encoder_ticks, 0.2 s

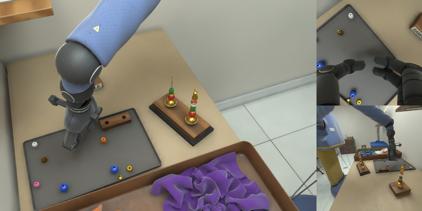R joints 103 20 -129 75 -66 6 -96, 958 -248 78, 14 -23 -96, -50 -85 13, 18, tips 0 -21 158, 15 20 160, -15 19 160. Torso joints 705. Base. Camera 807 324 820, -9 -66 -75, -99 13 1
3225,2277,583,2902,1292,2115,959,18,0,-21,158,15,20,160,-15,19,160,705,0,0,2048

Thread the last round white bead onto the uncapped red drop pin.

3202,2267,593,2867,1321,2065,855,18,0,-21,158,15,20,160,-15,19,160,705,0,0,2048
